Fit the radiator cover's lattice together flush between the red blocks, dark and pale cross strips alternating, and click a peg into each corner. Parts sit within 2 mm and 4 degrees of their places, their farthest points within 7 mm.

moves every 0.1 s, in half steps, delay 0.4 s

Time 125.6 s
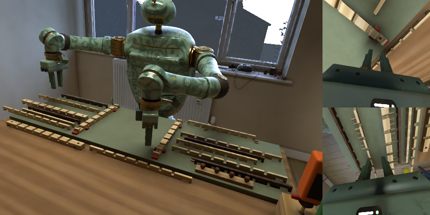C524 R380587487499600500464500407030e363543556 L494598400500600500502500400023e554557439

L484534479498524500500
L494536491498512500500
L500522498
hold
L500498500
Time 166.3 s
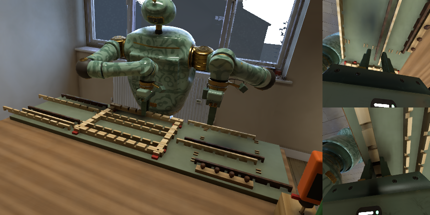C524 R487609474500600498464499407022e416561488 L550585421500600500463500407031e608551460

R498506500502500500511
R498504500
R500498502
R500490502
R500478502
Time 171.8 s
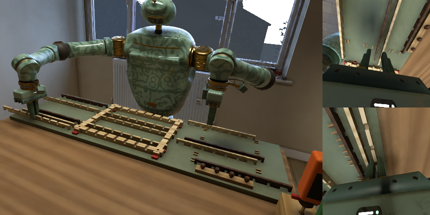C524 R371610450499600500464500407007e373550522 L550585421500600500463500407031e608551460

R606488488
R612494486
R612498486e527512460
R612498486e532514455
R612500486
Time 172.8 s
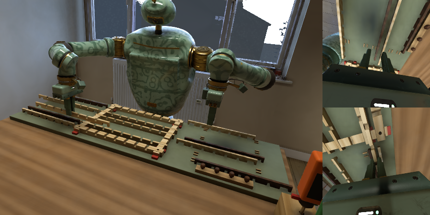C524 R414600443499600500464499407007e382547509 L550585421500600500463500407031e608551460

R612498486e571510453
R610498487e576510456
R608502487e579508460
R602508487e578508464
R582514490
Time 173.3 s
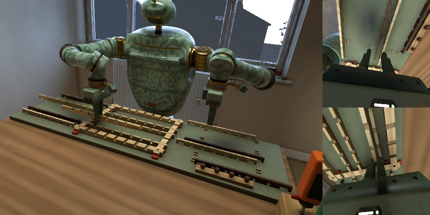C524 R444600439499600500464499407007e396548496 L550585421500600500463500407031e608551460

R550520494
R524518498
hold
hold
hold
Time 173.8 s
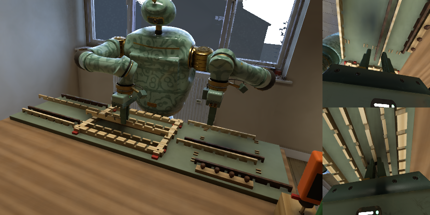C524 R469602436499600500464499407007e416550486 L550585421500600500463500407031e608551460

R500500502
hold
R500500500
R500502500500498500500
R500506500
R500510502
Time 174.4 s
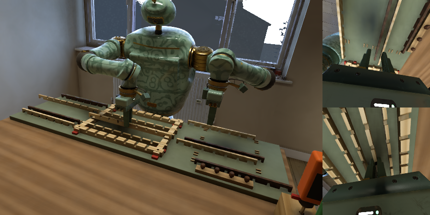C524 R471605435500600499464499407007e419552485 L550585421500600500463500407031e608551460

R499510502
R499510502
R500512500
R500514500
R500514500
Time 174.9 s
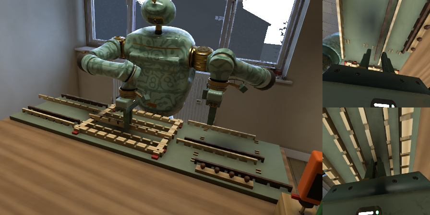C524 R471606435500600499465499407007e419553485 L550585421500600500463500407031e608551460

R500514500
R500512500
R500514500
R500514500
hold
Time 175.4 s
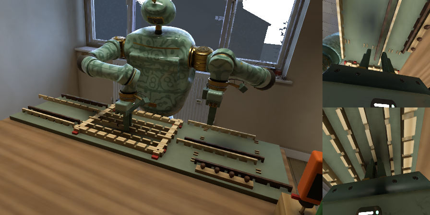C524 R471609435500600499465499407007e419554486 L550585421500600500463500407031e608551460

R500512500
hold
hold
R500508500500500500512
R500504500
R500500500
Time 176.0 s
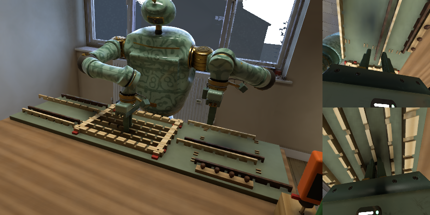C524 R471611435499600499465499406007e419555486 L550585421500600500463500407031e608551460

R500490502
R500478502
R497466503
R477456516
R453454534500500500503
R428466551e419490533
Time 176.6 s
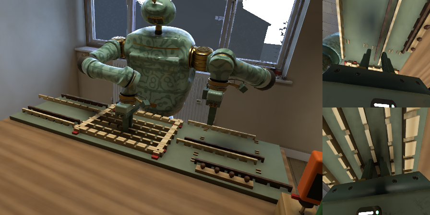C524 R471611435499600499465499406019e419555486 L550585421500600500463500407031e608551460

R414482559e408502546
R408494562
R409498564
R409498564
R407498565
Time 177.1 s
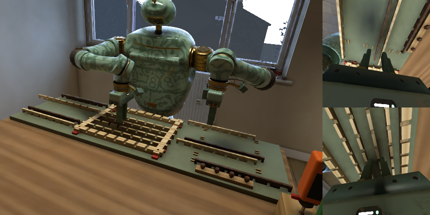C524 R462601441500600499464499407022e408550489 L550585421500600500463500407031e608551460

R407498565
R407498565
R407498565
R407498565e445498594
R409498564
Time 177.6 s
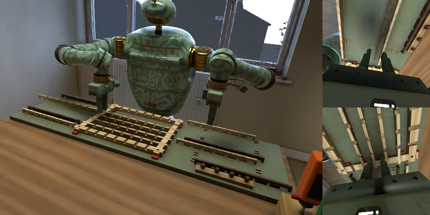C524 R438600458500600499464499407022e385550506 L550585421500600500463500407031e608551460

R409500564
R407500565
R409500564
R414504561
R424512552
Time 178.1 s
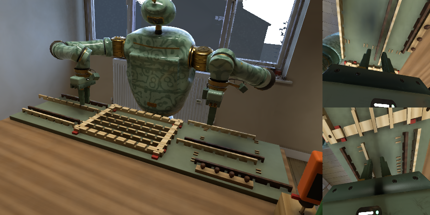C524 R414599474500600499464499407022e369549530 L550585421500600500463500407031e608551460

R447520536
R472524519
R490516509
hold
hold
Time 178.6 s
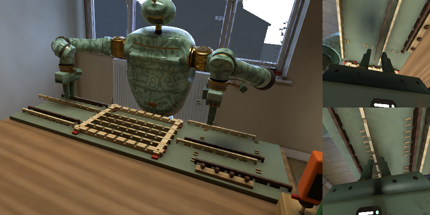C524 R391601490500600499465499407022e363547557 L550585421500600500463500407031e608551460

hold
R502514500
R502526500
R500530500
R500524500
